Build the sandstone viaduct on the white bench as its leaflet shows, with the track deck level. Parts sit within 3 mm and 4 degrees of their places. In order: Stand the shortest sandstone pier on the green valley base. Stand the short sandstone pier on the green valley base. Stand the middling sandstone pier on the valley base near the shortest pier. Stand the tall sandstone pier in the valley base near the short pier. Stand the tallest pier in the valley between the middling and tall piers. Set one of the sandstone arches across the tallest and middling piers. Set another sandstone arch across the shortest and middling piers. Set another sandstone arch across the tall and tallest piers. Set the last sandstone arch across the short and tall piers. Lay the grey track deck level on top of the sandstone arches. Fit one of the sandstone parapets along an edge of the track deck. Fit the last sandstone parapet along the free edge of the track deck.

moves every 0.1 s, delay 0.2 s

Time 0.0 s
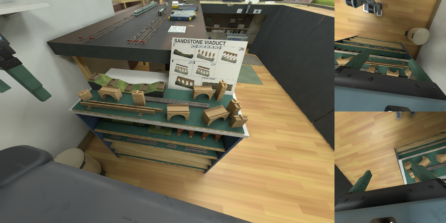C548 R603536284500600500403500524110e622488210 L420539300500600500403500524110e363502250 E514549

hold
B503502501
B510507503
B519515505
B528522507
B536528509
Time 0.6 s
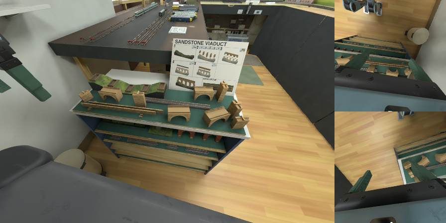C548 R603536285500600501403499524110e622489210 L419539300500600501403500524110e364503250 E514549

B541532511
B544534511
B544534511
B541532511
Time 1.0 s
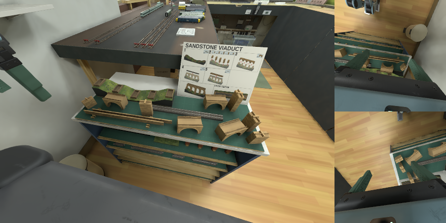C548 R603536284500600500403500524110e622488210 L420539300500600500403500524110e363502250 E514549

B537529510
B531524508
B523517506
B514510504
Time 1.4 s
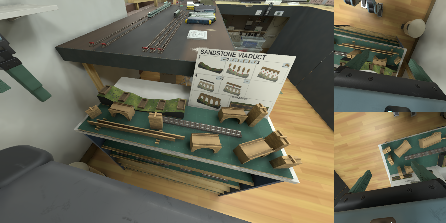C548 R603536284500600500403500524110e623488208 L420539300500600500403500524110e365502248 E514549

hold
hold
L499508507500498500462 B500500500
L495518518500495500500
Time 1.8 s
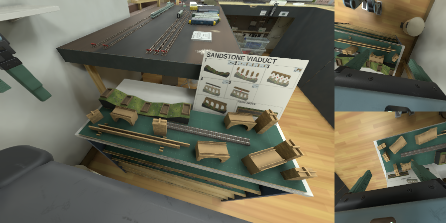C548 R603536284500600500403500524110e622488210 L420539300500600500403500524110e364502250 E514549

L493524526500490500500
L493524527500485500500
L494523523500482500500
L495521522501482500500
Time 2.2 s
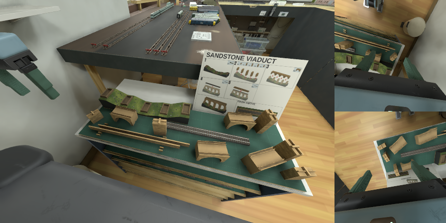C548 R603536284500600500403500524110e623488210 L418547308500600500401500514072e364504253 E514549

L495521523501482500500
L494522523500482500500
L494522523500482500500
L495521522500482500500
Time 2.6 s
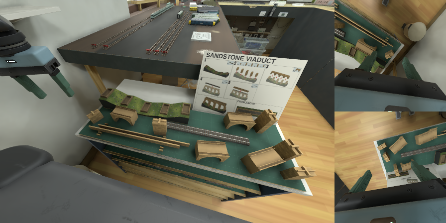C548 R603536284500600500403500524110e622488210 L415555317500600500401500490072e365503258 E514549

L495522522501482500500
L495523521501483500500
L495524519500483500500
L496525518500482500500
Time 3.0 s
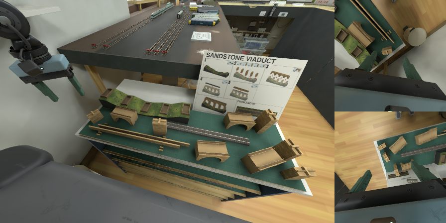C548 R603536284500600500403500524110e622488210 L413565327500600500407500463072e369502264 E514549

L496527516500482500500
L497529513501482500500
L497532510501482500500
L498534508500484500500e508503515
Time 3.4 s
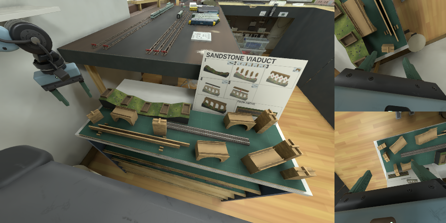C548 R603536284500600500403500524110e622488210 L411576335500600499420500440072e372502271 E514549

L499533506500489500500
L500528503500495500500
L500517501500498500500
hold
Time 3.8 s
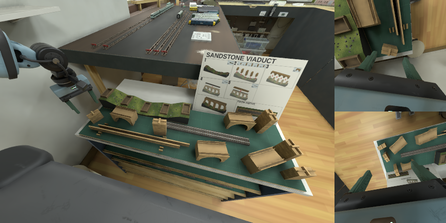C548 R603536284500600500403500524110e622488210 L410592338500600499436499423072e375504277 E514549

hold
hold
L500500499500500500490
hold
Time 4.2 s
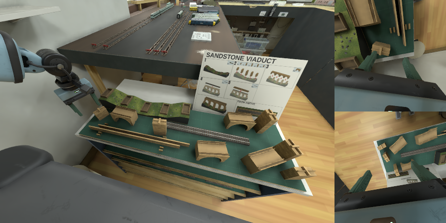C548 R603536284500600500403500524110e622488210 L410595339500600499437499422072e376505279 E514549

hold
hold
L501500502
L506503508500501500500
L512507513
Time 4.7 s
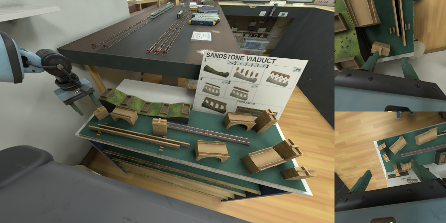C548 R603536284500600500403500524110e622488210 L410595338500600499437499422062e375505279 E514549

L512516513500501500500
L509524510501501500500
L504526505
L500524500
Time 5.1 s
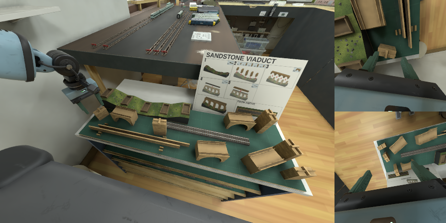C548 R603536284500600500403500524110e622488210 L414597342500600499436499423062e380505285 E514549

L496527495
L493528492495500502484
hold
hold
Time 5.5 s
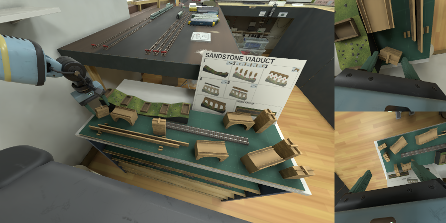C548 R603537285500600500403499524110e622489211 L417602347502600506435506424065e380508288 E514549

hold
hold
hold
hold
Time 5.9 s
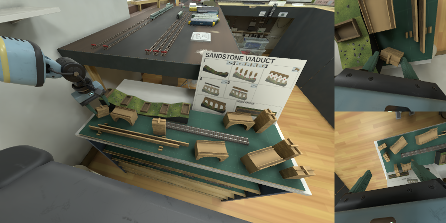C548 R603537284499600500403499524110e622489211 L417603348504600508435508425060e380508288 E514549

hold
hold
hold
hold
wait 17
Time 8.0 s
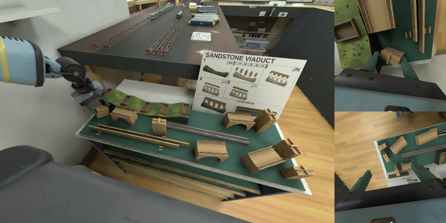C548 R603536284500600500403499524110e622488211 L417602347503600507435508425060e380508288 E514549

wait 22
L491525490
L491521490
L491516490
L491505490
L492492491
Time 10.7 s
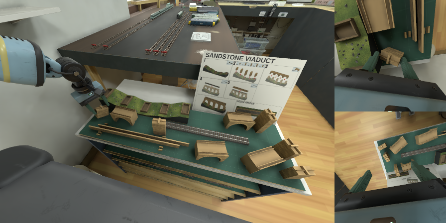C548 R603536284500600500403499524110e622489211 L417602347503600506435507424060e380508288 E514549

L495475496495499503500
L499458504498497502500
L502456512499492501500
L502465519499486501500
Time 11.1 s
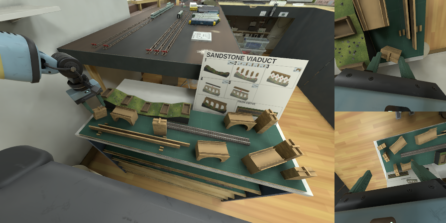C548 R603536284500600500403500524110e623488210 L415597344500600501435501424048e381505285 E514549

L503480527499483501500
L504492533500482500500
L504501536500481500500
L504505535500482500500
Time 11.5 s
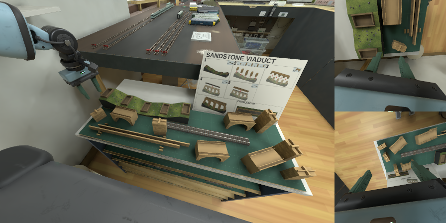C548 R603536284500600500403500524110e622488210 L416582352499600500450500413048e386500287 E514549

L504510531501488500500e517517523
L503513524501493500500e511518518
L501510513e506511510
L500504504
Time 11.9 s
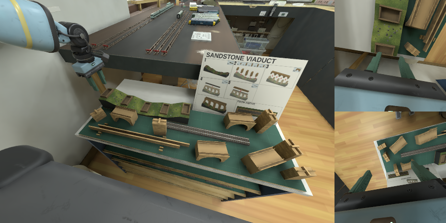C548 R603536284500600500403500524110e622488210 L418583367500600500472500404048e396504297 E514549

hold
hold
L497501489500503500524
L495502477500506500500
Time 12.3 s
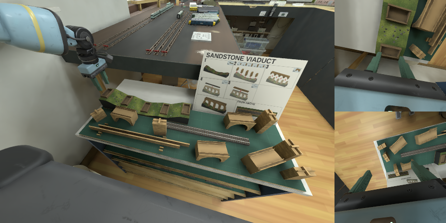C548 R603536284500600500403500524110e622488210 L418586370500600500475500403048e397507300 E514549

L495502469500510500500
L494502467500514500500
L494503467500516500500
L494505467499517500500
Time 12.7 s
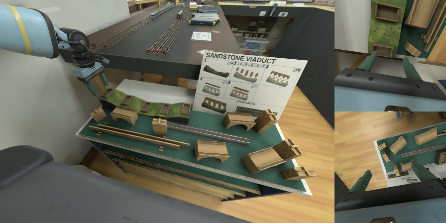C548 R603536284500600500403500524110e622488210 L417587362500600500467500406072e391505294 E514549

L494509468499517500500
L494513471499515500500
L496518478500511500500
L498519487500506500500
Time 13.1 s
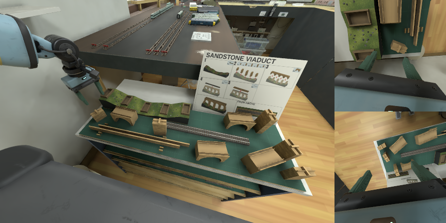C548 R603536284500600500403500524110e622488210 L414588350500600500447500415072e380505285 E514549

L499513494
hold
L500501500
hold
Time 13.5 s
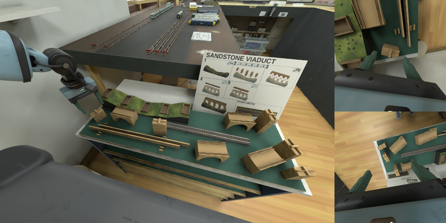C548 R603536284500600500403500524110e622488210 L413595341499600500436500423072e376507282 E514549

L500502500
L500511500
L499522500
L499528501
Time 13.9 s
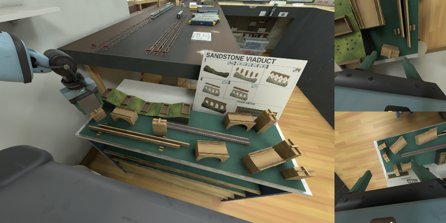C548 R603536284500600500403500524110e622488210 L413596341499600500436500423072e376508282 E514549

L500527501
L500519500
L500510500
L500504500
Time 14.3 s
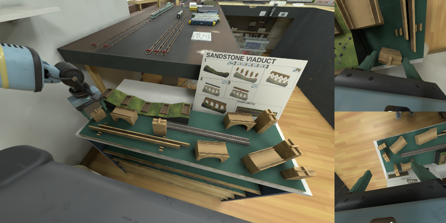C548 R603536284500600500403500524110e622488210 L413607342499600500436500423072e378511286 E514549

hold
hold
L500500500500500500476
hold
hold
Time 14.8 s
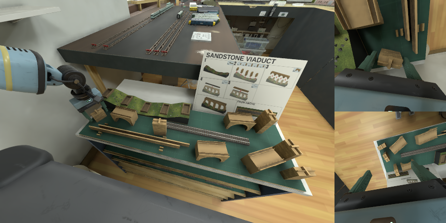C548 R603536284500600500403500524110e622488210 L412609342499600500436500423072e378512287 E514549

hold
hold
L500496500
L500491500
L500482500500499500490
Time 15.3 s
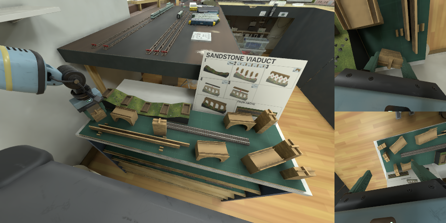C548 R603536284500600500403500524110e622488210 L412609342499600500436500423056e378512287 E514549

L500473501499496500500
L501461505500491500500
L503454512500485500500
L505459526500482500500
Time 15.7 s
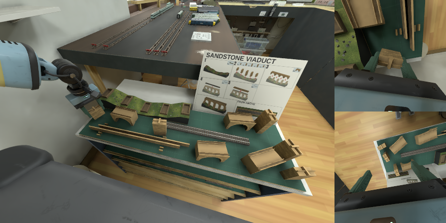C548 R603536284500600500403500524110e622488210 L412602342499600500438500421056e377509284 E514549

L507470539500482501500
L508484548500482501500
L509496550500483500500
L508505541501489500500
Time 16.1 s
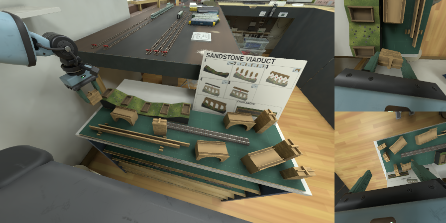C548 R603536284500600500403500524110e622488211 L415585352499600500459500409056e384503287 E514549

L506509528501495500500
L503507515
hold
hold
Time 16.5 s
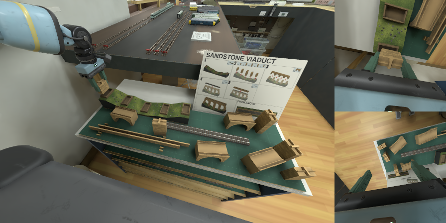C548 R603536284500600500403500524110e622488210 L418586369499600499475499403056e397506299 E514549

hold
hold
L500504499
L501508499
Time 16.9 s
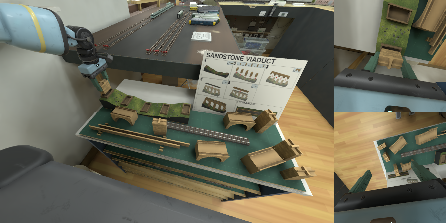C548 R603536284500600500403500524110e622488210 L418586370500600500475500403056e398507300 E514549

L500509499
L500508500
L500507500
L500506500
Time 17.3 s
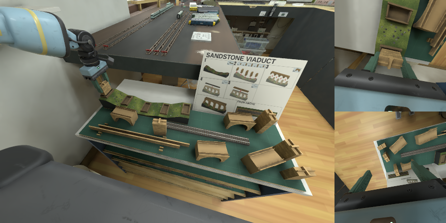C548 R603536284500600500403500524110e622488210 L419589370500600500475500403056e398508300 E514549

L500505500
L500504500
L500503500
hold
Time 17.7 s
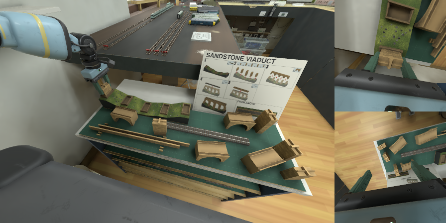C548 R603536284500600500403500524110e622488210 L418592370500600500475500403056e398509301 E514549

hold
L500500500500500500514
hold
hold
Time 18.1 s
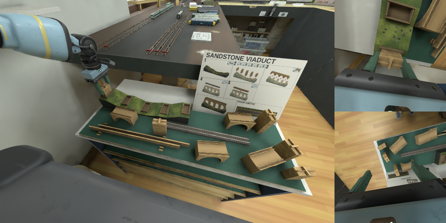C548 R603536284500600500403500524110e622488210 L418592370500600500475500403056e398510301 E514549

hold
L500497500
L500490500
L500479500
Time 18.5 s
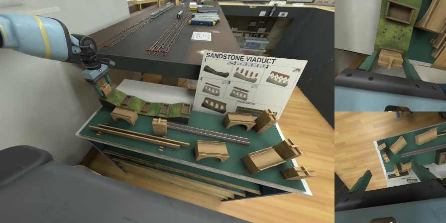C548 R603536284500600500403500524110e622488210 L418592370500600500475500403070e398509301 E514549

L500466500
L500456500e495490491
L500450500e496490492
L499448500e502486493
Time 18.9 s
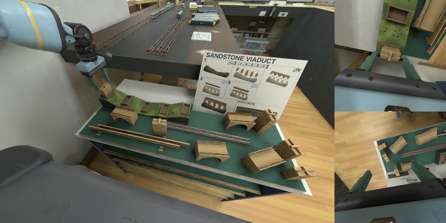C548 R603536284500600500403500524110e622488210 L418581370500600500475500403070e397506299 E514549

L500446500e507483494
L501447499e506488495
L501446497e505490496
L499454493e503489494
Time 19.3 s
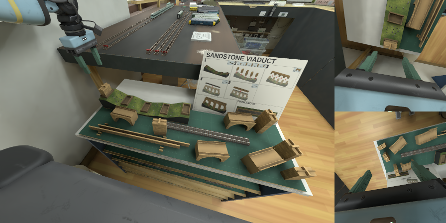C548 R603536284500600500403500524110e622488210 L418558370500600500475500403070e397500296 E514549

L499466487e498487490
L499481487500500501500e494492490
L499493493e496497495
hold
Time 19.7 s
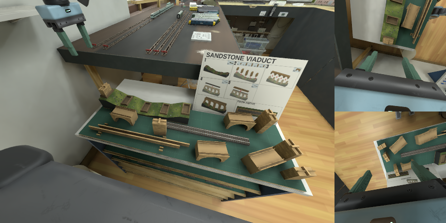C548 R603536284500600500403500524110e622488210 L418541366500600500475500403070e398495292 E514549

hold
hold
R501500499
R506500497
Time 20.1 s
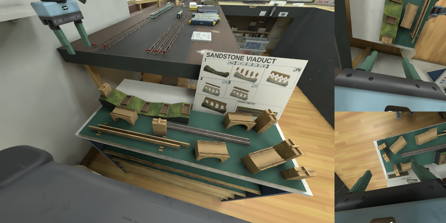C548 R603536284500600500403500524110e622488210 L418540365499600500475500403070e397494291 E514549

R516502494501501499500
R527504489501502498500e509509483
R536508483501503498500e511513477
R541511478502503498500e514520472
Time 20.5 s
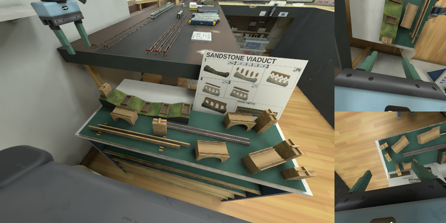C548 R608537282501600501403500525110e624490208 L418540365499600500475500403070e397494291 E514549

R544517475e516527470
R544524473501501499500e517533471
R541531474500500499500e517539474
R535536476499498500500e516543478
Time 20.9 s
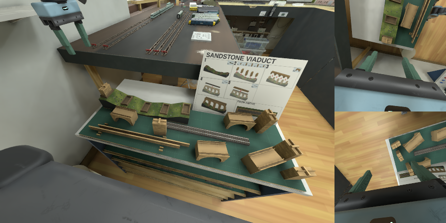C548 R625543273502600503404501528110e630498197 L418540365499600500475500403070e397494291 E514549

R527541481498496501500e514546484
R519543487498493501500e512547490
R511543493498492501500
R504540500499491500500e508544503
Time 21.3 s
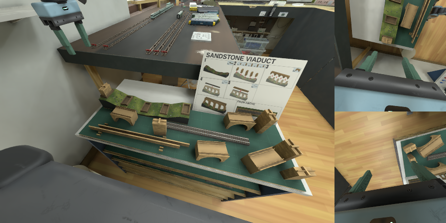C548 R639559264501600502403501524110e636517188 L418540365499600500475500403070e397494291 E514549

R499536504499490500500e506539507
R495530508499490500500e504534509
R493524508499491500500e503527511
R494516507500493500500e501518510
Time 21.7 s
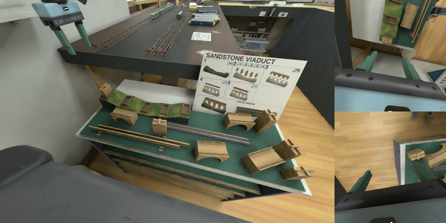C548 R640576264500600501400500509110e640536188 L418540365499600500475500403070e397494291 E514549

R495510505500495500500e501511507
R497505503
hold
hold
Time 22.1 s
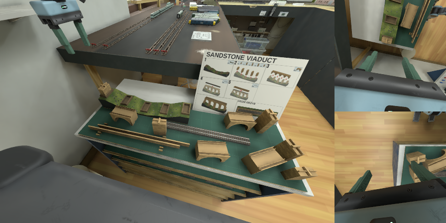C548 R637581267500600500400500500110e641544191 L418539365499600500475500403070e397494291 E514549

hold
R487505503500500500462 L500500500
R472511506
R460516508e499522515
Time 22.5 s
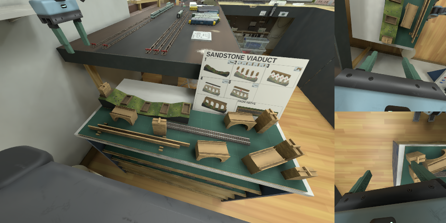C548 R637581267500600500400500500110e641544192 L418539365499600500475500403070e397494291 E514549

R455518509e498522520
R458517509e498517520
R468514507e498513517
R482507504e499506509
